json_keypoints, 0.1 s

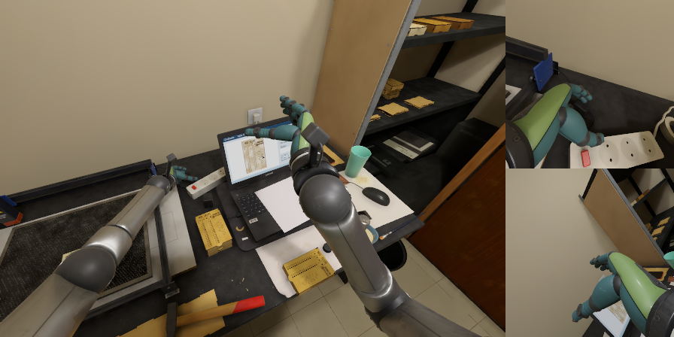R 529 -106 469, 79 60 -9, 61 -76 24, 96, tips 15 -12 123, 21 106 124, 4 106 125, -13 107 122, -28 104 102. L 815 167 52, 45 -63 -64, -76 -64 10, 75, tips 15 -2 124, 23 -91 125, 7 -93 125, -10 -40 66, -21 -39 60. Camera 132 -12 697, 72 -11 -68, -15 -99 0
{"right": {"points": [434.3, -178.2, 480.3, 494.1, -61.6, 455.7, 564.5, -149.7, 483.0], "thumb": [14.9, -12.0, 123.1], "index": [21.1, 105.6, 124.2], "middle": [3.9, 106.3, 125.3], "ring": [-12.6, 106.7, 121.6], "little": [-28.1, 104.4, 102.2]}, "left": {"points": [761.4, 242.3, 129.1, 778.8, 136.7, 57.2, 850.9, 197.5, 47.8], "thumb": [15.0, -2.4, 124.1], "index": [23.5, -91.3, 125.2], "middle": [7.4, -93.0, 124.8], "ring": [-9.7, -39.9, 65.6], "little": [-21.4, -38.6, 59.6]}}

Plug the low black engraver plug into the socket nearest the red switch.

{"right": {"points": [434.5, -178.0, 480.2, 494.3, -61.5, 455.5, 564.7, -149.5, 482.9]}, "left": {"points": [758.6, 245.9, 128.4, 764.0, 138.3, 57.6, 840.8, 191.4, 45.4], "thumb": [15.1, -2.2, 124.1], "index": [23.4, -91.5, 125.2], "middle": [5.8, -90.5, 125.9], "ring": [-9.8, -40.5, 65.0], "little": [-21.2, -38.6, 59.7]}}
